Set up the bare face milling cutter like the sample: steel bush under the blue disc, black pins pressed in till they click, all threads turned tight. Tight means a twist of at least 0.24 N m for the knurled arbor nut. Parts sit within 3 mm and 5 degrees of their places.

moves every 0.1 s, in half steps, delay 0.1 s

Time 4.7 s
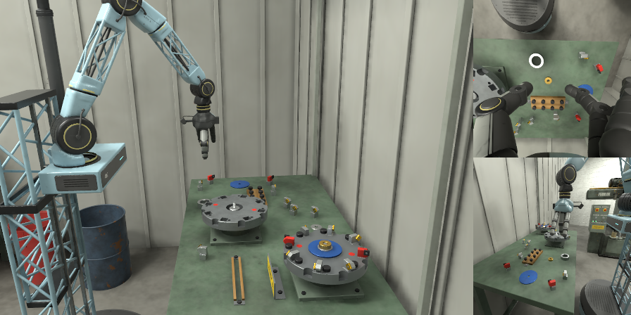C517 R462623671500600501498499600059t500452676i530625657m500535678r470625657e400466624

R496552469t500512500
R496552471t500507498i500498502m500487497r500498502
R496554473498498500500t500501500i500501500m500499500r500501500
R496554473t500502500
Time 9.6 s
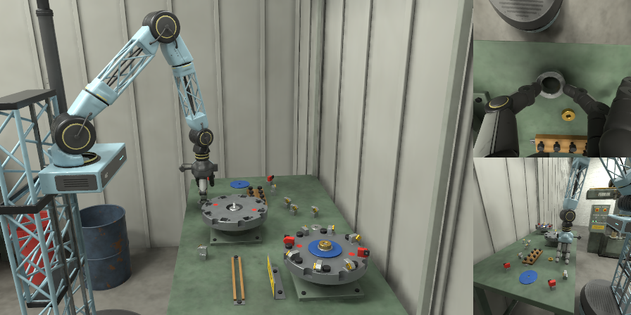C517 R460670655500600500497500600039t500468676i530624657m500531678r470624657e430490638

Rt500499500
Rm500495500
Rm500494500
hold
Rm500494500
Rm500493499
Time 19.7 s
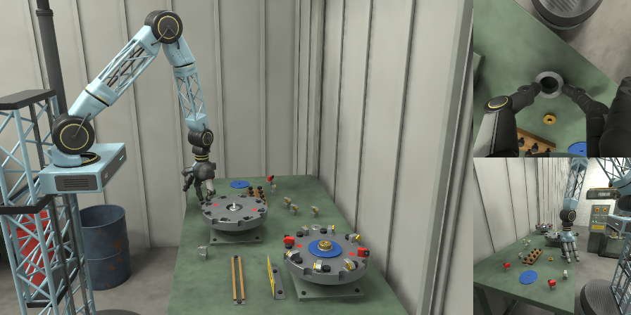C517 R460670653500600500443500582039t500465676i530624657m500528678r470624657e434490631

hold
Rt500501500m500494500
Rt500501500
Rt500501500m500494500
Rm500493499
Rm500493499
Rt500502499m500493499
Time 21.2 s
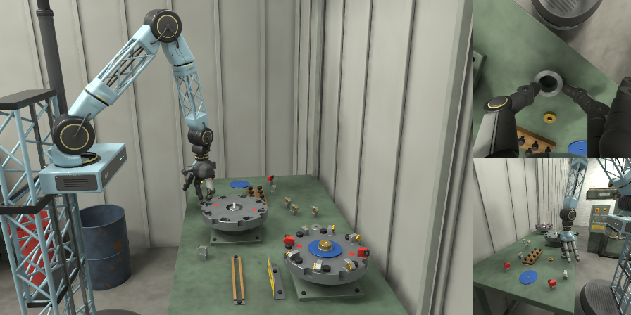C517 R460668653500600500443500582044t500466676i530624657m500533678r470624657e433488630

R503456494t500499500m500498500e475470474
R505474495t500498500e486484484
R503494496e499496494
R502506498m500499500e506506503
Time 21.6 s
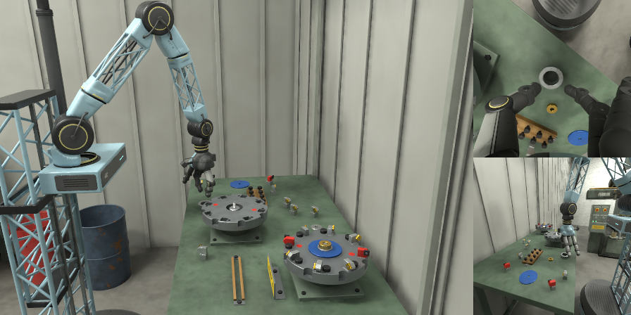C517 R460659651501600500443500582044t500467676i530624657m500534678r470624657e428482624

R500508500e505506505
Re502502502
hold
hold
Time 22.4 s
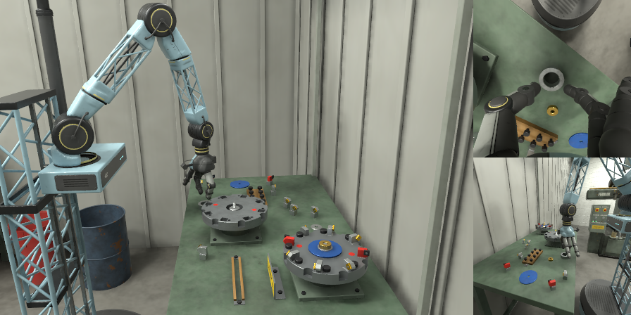C517 R460663651500600500444500583044t500466676i530624657m500533678r470624657e430484626

R498532500
R498524500t500502500m500499500
R500514500t500505500m500496500
R500506500
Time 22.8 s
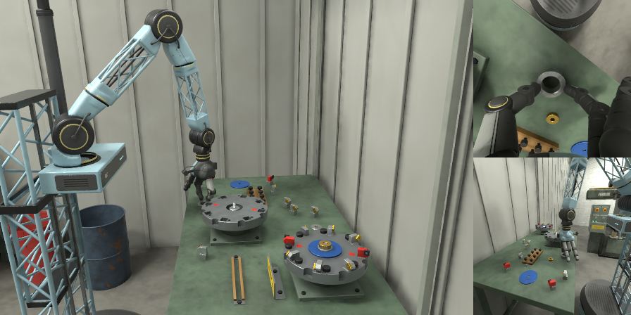C517 R460670651499600500444500583044t500466676i530624657m500533678r470624657e434489629

Rt500505500m500496500
R500504500t500505500m500495500
Rt500501500
hold
Rm500495500
Rm500494500
hold
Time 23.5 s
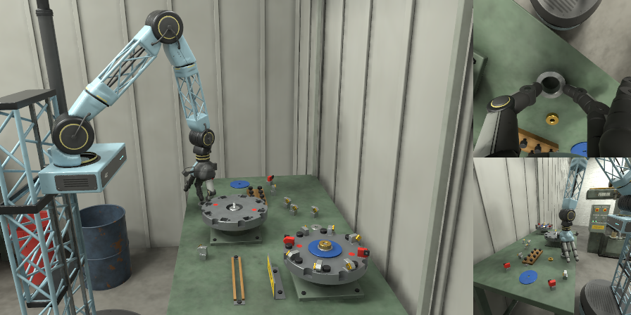C517 R460670651499600500444500583038t500469676i530624657m500531678r470624657e435490629

hold
Rm500494499
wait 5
Rt500505498i500500499m500493498r500500499
Rt500514496i500497502m500480494r500497502
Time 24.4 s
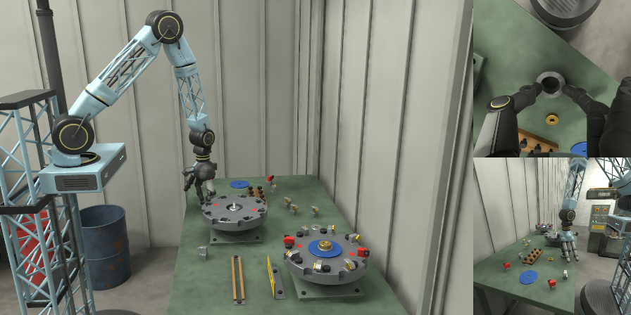C517 R460670651499600500444499583037t500469676i530624657m500529678r470624657e435490629

Rt500523492i500494505m500467487r500494505
Rt500526490i500493506m500463484r500493506
Ri500494505r500494505
Ri500495504r500495504
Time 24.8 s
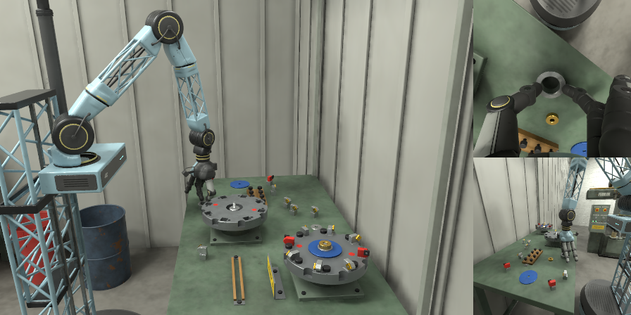C517 R460670651499600500444499583037t500469676i530614666m500529678r470614666e435490629

R500502498i500495503r500495503
R500492498i500497502r500497502
R500478498i500498501r500498501
R500452498i500496503r500496503
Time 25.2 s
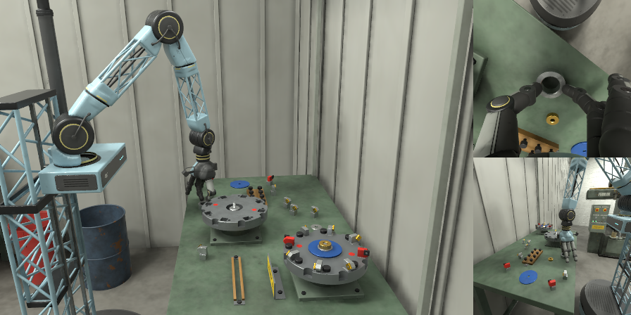C517 R461670651499600500444499583037t500469676i530609670m500529678r470609670e435489628

R503430490
R514412470500498500500e454442437
R527406451i500501499r500501499e452444421
R539414433502496500500e459452414
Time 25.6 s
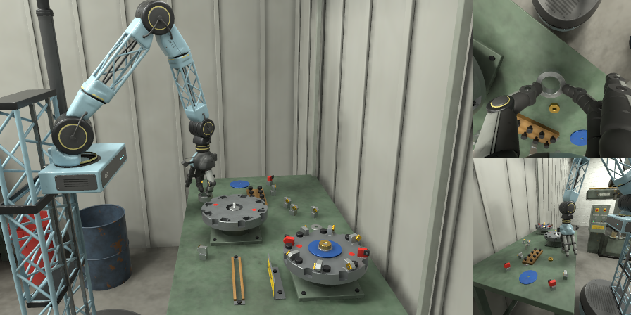C517 R462656648500600500444500583037t500469676i530605672m500529678r470605672e427480620

R545426419502494500500e467464415
R551438410e477474420
R553448406500496500500e481484429
R553456404500494500500
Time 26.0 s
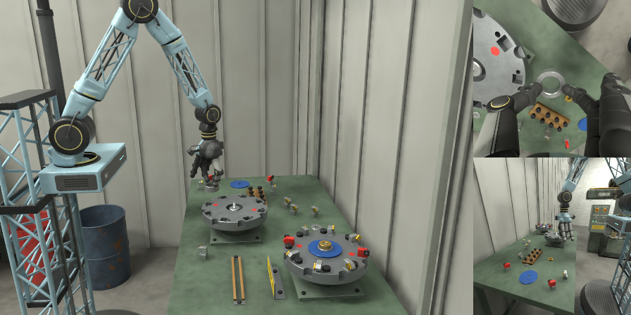C517 R472640632500600501441499581037t500469676i530603674m500529678r470603674e419471602

R556462403498494500500
R556470401498494500500
R556478403500494500500
R548490412500496500500
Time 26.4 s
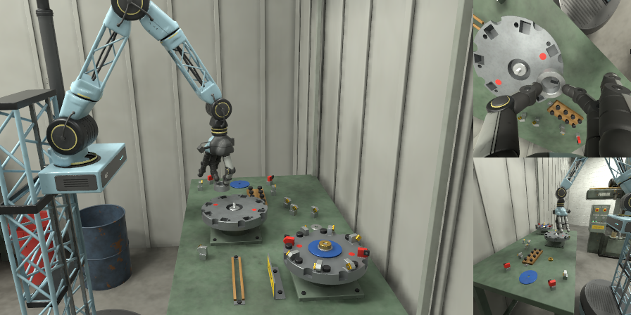C517 R484632611500600500437500578037t500469676i530603674m500529678r470603674e417469588

R540502429498496500500
R526514457
R513524480
R503522492
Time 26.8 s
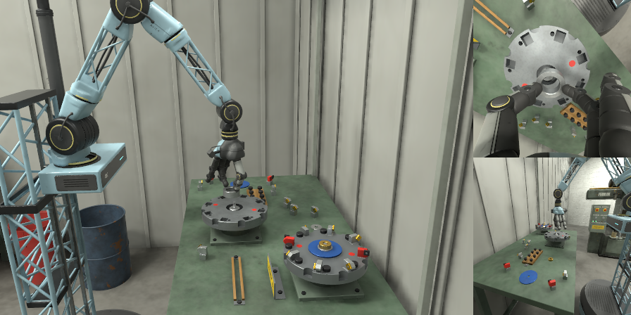C517 R493632595500600500435499576037t500469676i530603674m500529678r470603674e421472580

R500514498
R498506500
hold
R500498500
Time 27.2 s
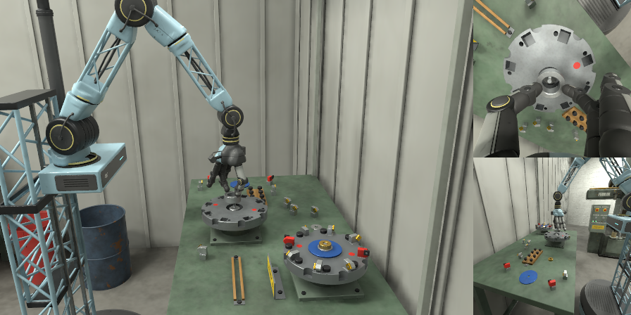C517 R493636594500600500435500576037t500469676i530603674m500529678r470603674e424474579

hold
hold
R502502500
R504506501
R506508501
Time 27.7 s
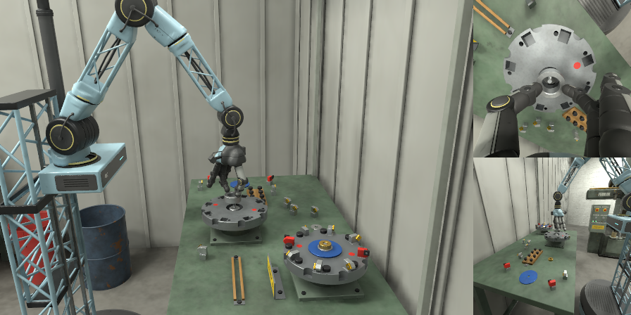C517 R493636594500600500435500576037t500469676i530603674m500529678r470603674e424475579

R506506503
R504506503
R502508500
R502510500
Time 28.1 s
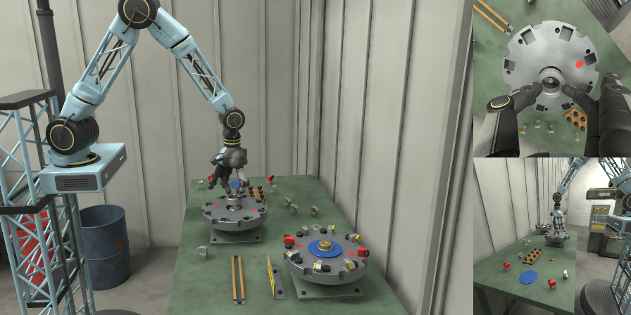C517 R494638595500600500435500576037t500469676i530603674m500529678r470603674e426476580

R500510500
R500508500
R500508500
R500508500
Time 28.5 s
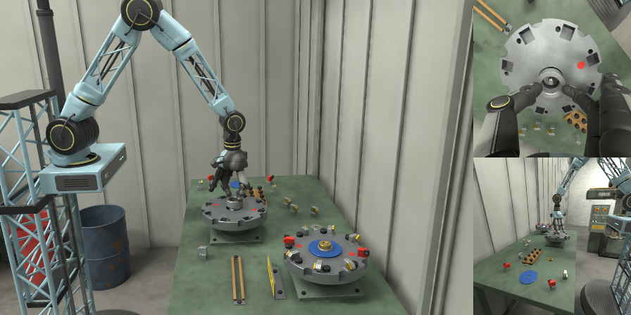C517 R495641595500600500435500576037t500469676i530603674m500529678r470603674e429478580

R500510500
R500510500
R500508500
R498508500
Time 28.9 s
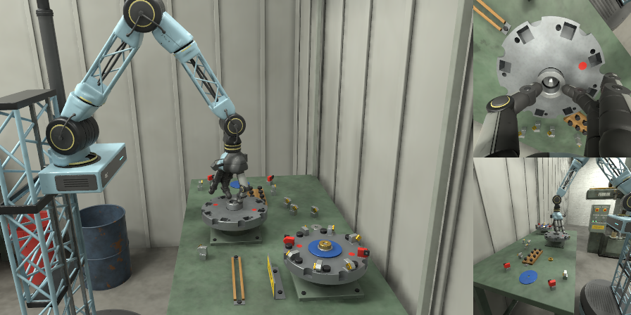C517 R495643595500600500435500576037t500469676i530603674m500530678r470603674e430479580

R498514500
R500498500
hold
hold
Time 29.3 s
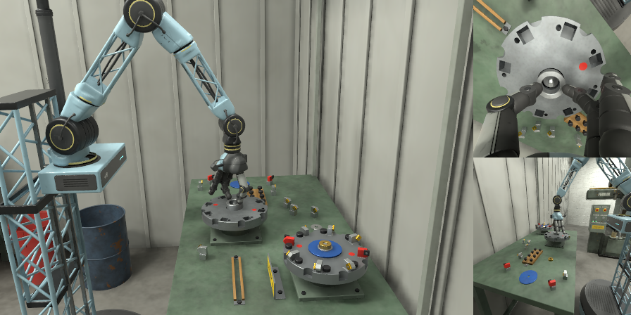C517 R495644595500600500435500576037t500470676i530603674m500530678r470603674e430479580

hold
hold
hold
hold
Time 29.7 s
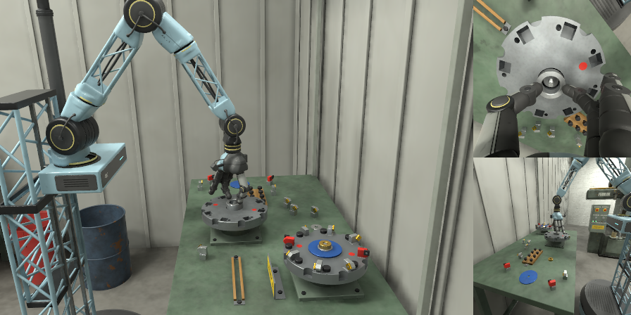C517 R495644595500600500435500576037t500470676i530603674m500530678r470603674e430479580

R500498500497500506500
R502496500495500509500
R504500501497500508500
R500506500
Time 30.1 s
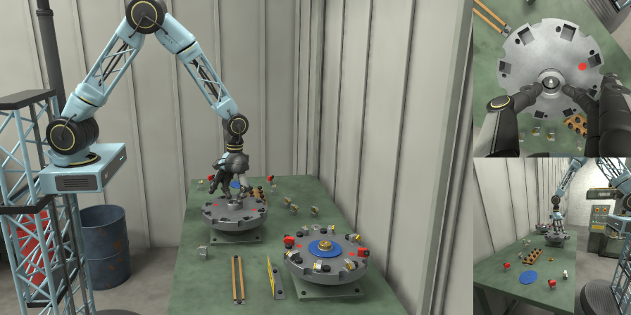C517 R495643595496600498435499576037t500470676i530603674m500530678r470603674e431480581

R500510500
R502512502
R502498500
R502498502
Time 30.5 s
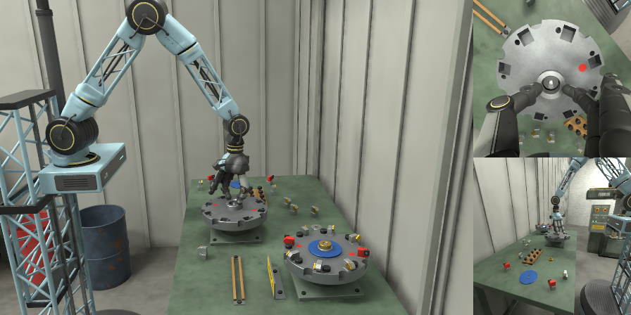C517 R495644594495600498435499576037t500470676i530603674m500530678r470603674e432480580

hold
hold
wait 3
R502498502495500503500
R505498505488500511500
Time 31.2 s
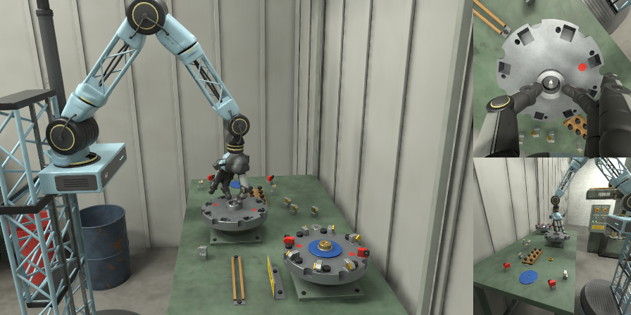C517 R495644594495600498435498576037t500470676i530603674m500530678r470603674e432480580

R505500505488500511500
R503506505493500505500
R502510500
R502514500
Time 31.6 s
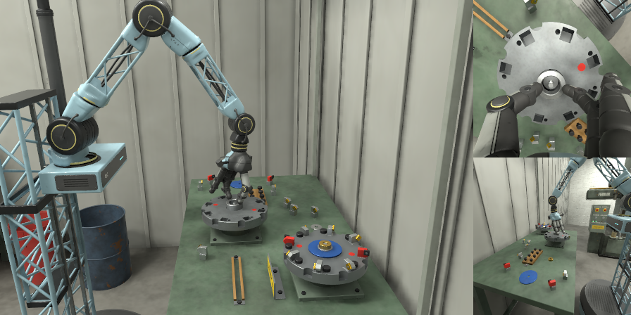C517 R495644595489599492435499576037t500470676i530603674m500530678r470602674e435482585

R502518500
R502498500
hold
hold
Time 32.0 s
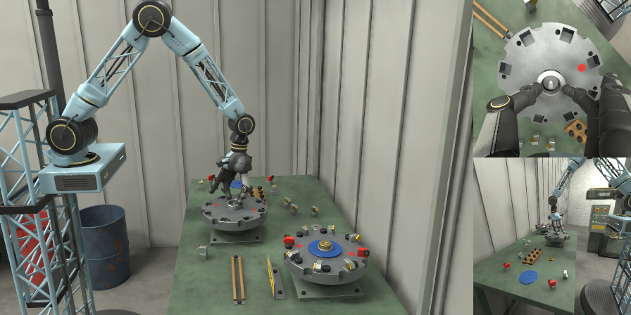C517 R495644595489599492435499576037t500470676i530603674m500530678r470602674e435482584

hold
hold
hold
R502502502
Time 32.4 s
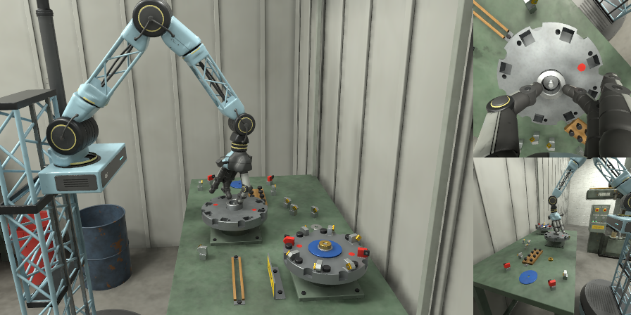C517 R495644595489599492435499576037t500470676i530603674m500530678r470602674e435482585

hold
hold
hold
R500504500
hold
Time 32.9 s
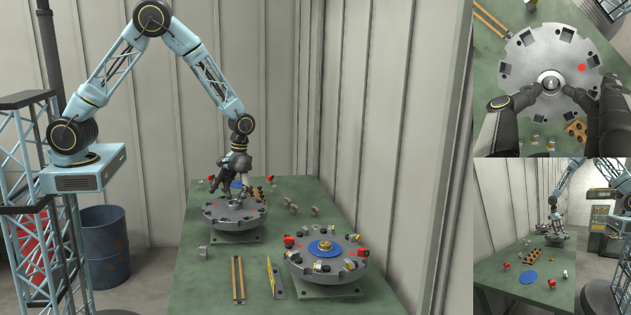C517 R495644595489599491435499576037t500470676i530603674m500530678r470602674e435482585

R500502500
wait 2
R500500500
R502498502
hold
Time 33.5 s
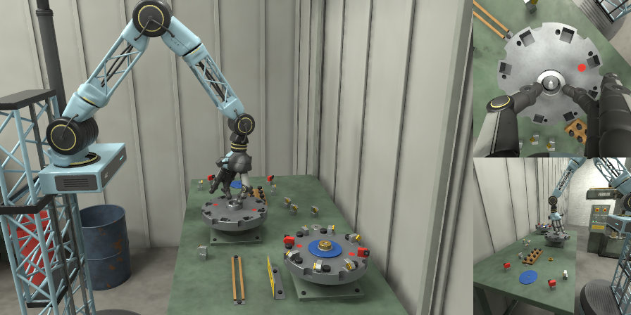C517 R495644595489599492435499576037t500470676i530603674m500530678r470602674e435482585

R502498500
R502498498
R500498498
R500502498
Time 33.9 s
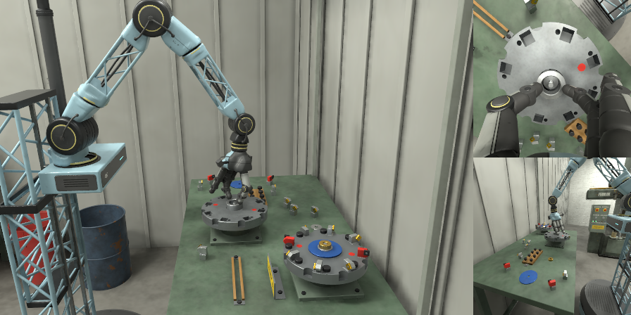C517 R495644595489599492435499576037t500470676i530603674m500530678r470602674e435482585

hold
hold
R502502500
hold
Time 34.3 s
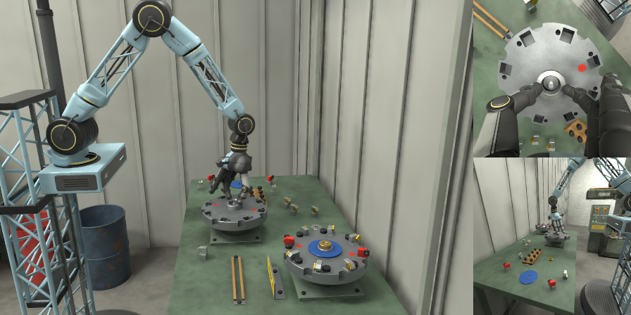C517 R495644595489599492435499576037t500470676i530603674m500530678r470602674e435482584

R500504500
hold
R498504500
hold
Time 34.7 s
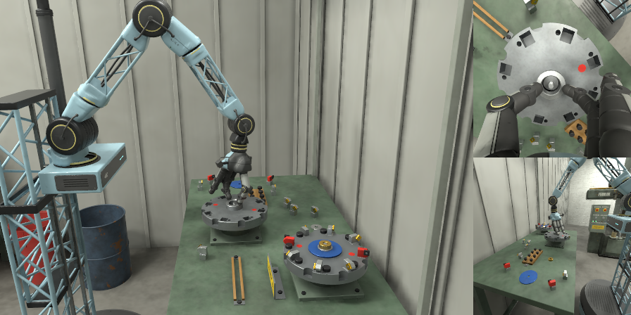C517 R495644594489599492435499576037t500470676i530602674m500530678r470602674e435482584

R498502500498500498500
R498500500
R500502500498498498500
R500506498499498496500
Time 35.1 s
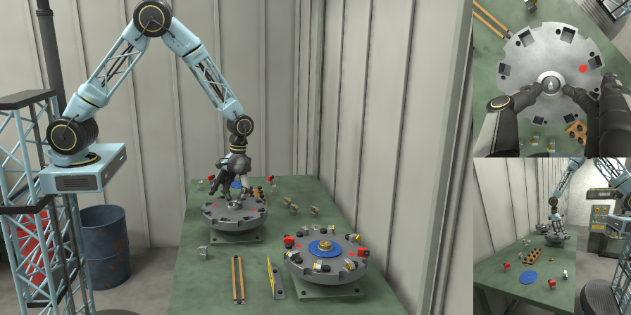C517 R495645595490599491435501576037t500470676i530602674m500530678r470602674e435482585

R500506498497500495500
R500506498497500495500
R500506500
R500506498500498498500
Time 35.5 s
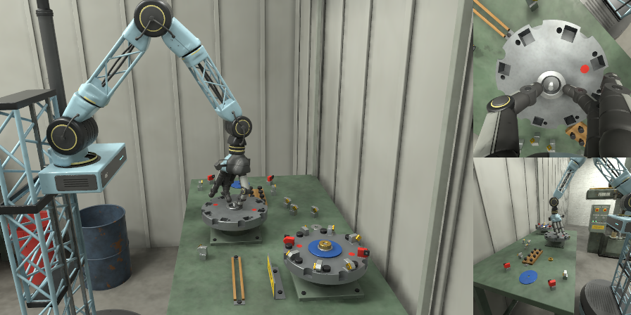C517 R495647595493599489434504575037t500470676i530602674m500531678r470602674e435483587

R500504498
R500504498498500498500
R500504500
R500504500500500498500
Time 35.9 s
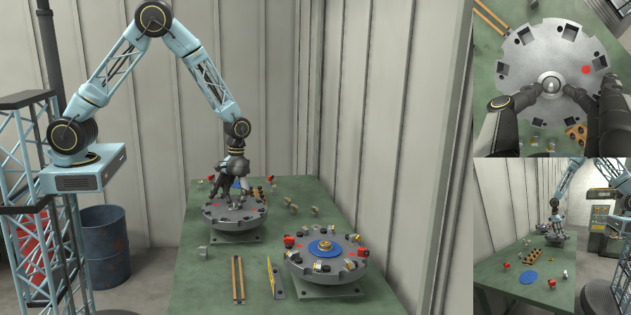C517 R495648595494599489434504575037t500470676i530602674m500531678r470602674e436483588

R500504498
hold
R500506500500500500500
R500508500502500500500
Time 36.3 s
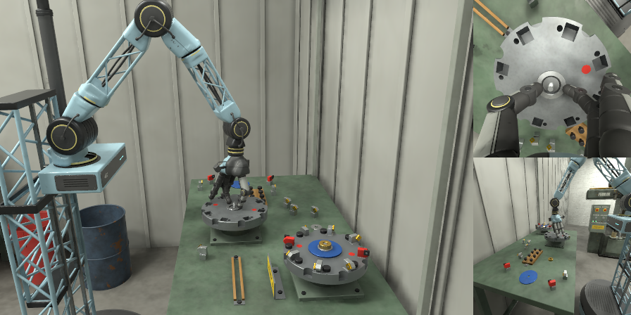C517 R495648595495599490434504575037t500470676i530602674m500531678r470602674e436483587

R500508498502500500500
R500506498502498502500
R500506500504498503500
R500506500506498503500
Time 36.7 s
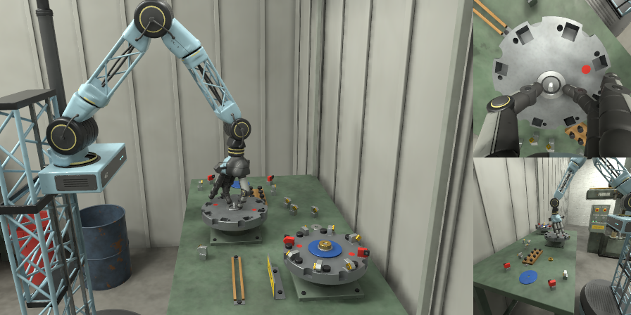C517 R495649595494599492434502575037t500470676i530602674m500530678r470602674e436483585

R500506500504498503500
R500506500502498502500
R500506502502500502500
hold
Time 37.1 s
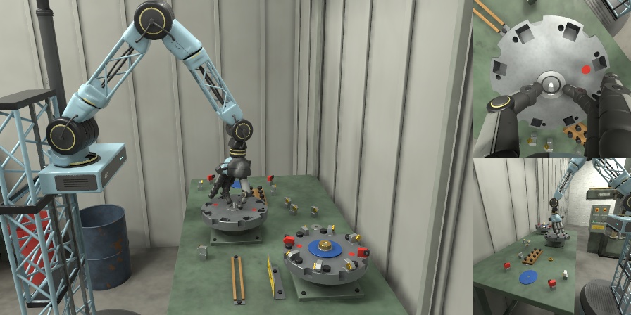C517 R495649595492600495433498574037t500470676i530602674m500530678r470602674e437484581

hold
hold
R498504502
hold
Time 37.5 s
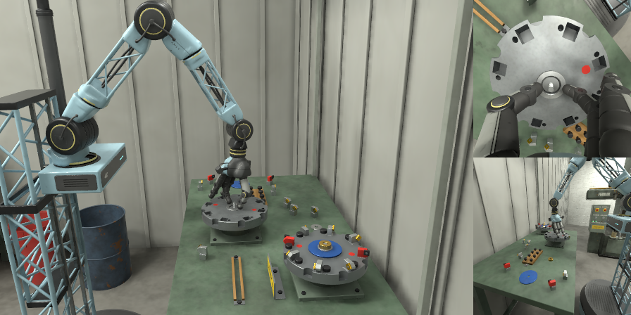C517 R495649595491600495433498574037t500470676i530602674m500530678r470602674e437484581

hold
R500504502500500498500
R500504502497500495500
R500498500500500500500
hold
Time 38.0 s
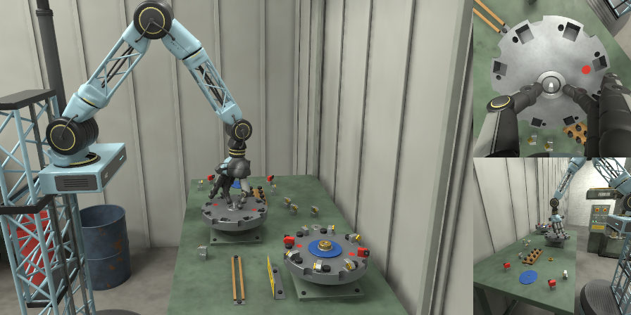C517 R495649595493600494433499574037t500470676i530602674m500530678r470602674e436484582

hold
hold
hold
Rt500524491i500504498m500463484r500504498
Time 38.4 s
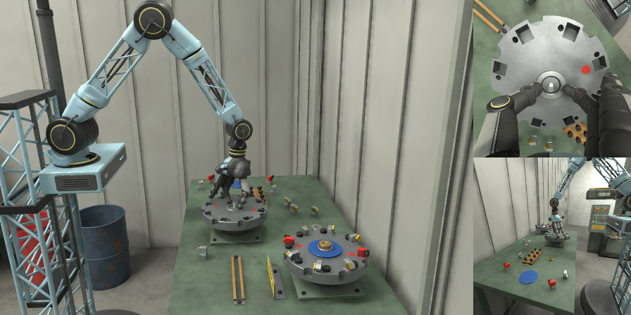C517 R495649595492600495433498574037t500470676i530602674m500530678r470602674e436484582

R500498500t500517495i500509494m500472490r500509494
Rt500504499i500517488m500490497r500517488
Rt500496500i500512491m500501499r500512491
Rt500495500i500508493m500503500r500508493
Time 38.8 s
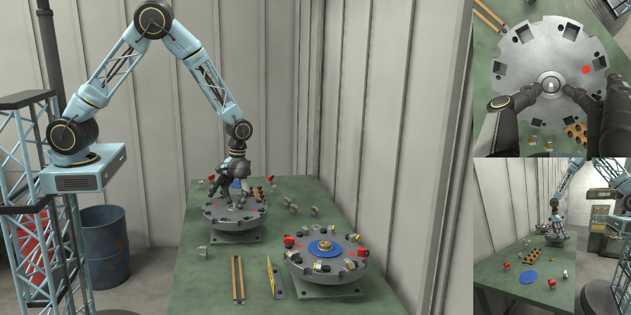C517 R495649595492600495433498574037t500470676i530611668m500530678r470611668e436484582

Rt500494500i500505496r500505496
R500498500t500496500i500507494r500507494
R500488500t500499500i500506495m500501500r500506495
R499478504i500505496r500505496
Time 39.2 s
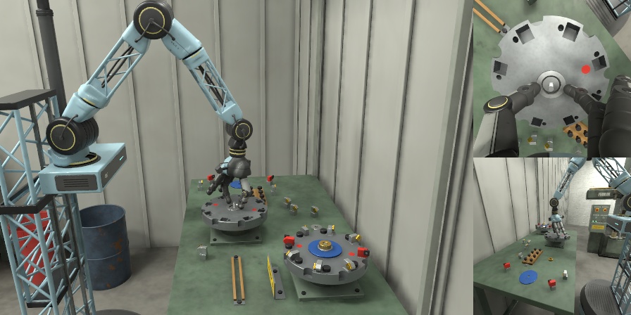C517 R495648595492600495433498574044t500465676i530618663m500533678r470618663e436484581

R500470518i500505496r500505496
R501466538t500498500m500502500
R502472571500498500500t500495500i500503497m500505500r500503497
R503484599502498498500t500491500i500503497m500508500r500503497
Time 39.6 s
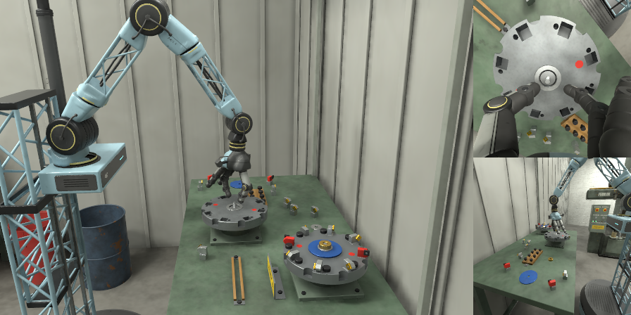C517 R495642599492600495433498574045t500465676i530622660m500533678r470622660e433481583

R504494616502498498500t500489500m500511500
R504500622500498498500t500488500i500504496m500512500r500504496
R503506624500498498500t500489500m500510500
R503508624503498496500t500493500
